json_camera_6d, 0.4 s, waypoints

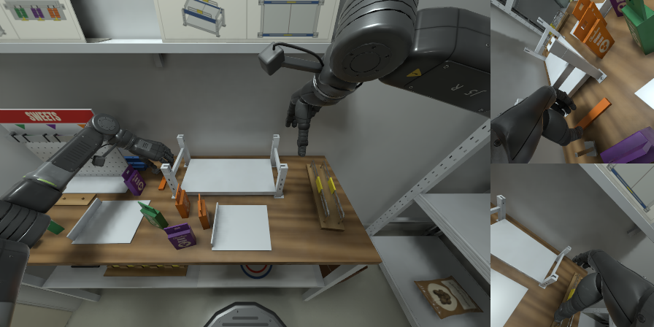R 118 -66 383, 0 73 68, 0 -68 73, 96, tips 15 -12 123, 21 106 124, 4 106 125, -13 107 122, -28 104 102. L -337 13 654, -5 52 85, -100 -5 -3, 35, tips 15 -22 124, 21 -72 125, 4 -72 125, -12 -73 122, -27 -75 109. Base. Head 0 37. Camera 523, 0 -73 -68
{"right": {"position": [0.118, -0.066, 0.383], "rotation": [-1.000, -0.001, 0.001, 0.001, -0.681, 0.732], "gripper": 0.096, "thumb": [0.015, -0.012, 0.123], "index": [0.021, 0.106, 0.124], "middle": [0.004, 0.106, 0.125], "ring": [-0.013, 0.107, 0.122], "little": [-0.028, 0.104, 0.102]}, "left": {"position": [-0.337, 0.013, 0.654], "rotation": [-0.023, 0.850, -0.526, -0.998, -0.048, -0.033], "gripper": 0.035, "thumb": [0.015, -0.022, 0.124], "index": [0.021, -0.072, 0.125], "middle": [0.004, -0.072, 0.125], "ring": [-0.012, -0.073, 0.122], "little": [-0.027, -0.075, 0.109]}, "base": [0.000, 0.000, 0.000], "head": [0.000, 0.650]}

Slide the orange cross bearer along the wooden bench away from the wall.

{"right": {"position": [0.118, -0.066, 0.383], "rotation": [-1.000, -0.001, 0.001, 0.001, -0.681, 0.732], "gripper": 0.096, "thumb": [0.015, -0.012, 0.123], "index": [0.021, 0.106, 0.124], "middle": [0.004, 0.106, 0.125], "ring": [-0.013, 0.107, 0.122], "little": [-0.028, 0.104, 0.102]}, "left": {"position": [-0.338, 0.027, 0.669], "rotation": [-0.013, 0.853, -0.521, -0.998, -0.040, -0.040], "gripper": 0.036, "thumb": [0.015, -0.022, 0.125], "index": [0.021, -0.072, 0.126], "middle": [0.004, -0.072, 0.125], "ring": [-0.013, -0.073, 0.122], "little": [-0.027, -0.075, 0.109]}, "base": [0.000, 0.000, 0.000], "head": [0.000, 0.649]}
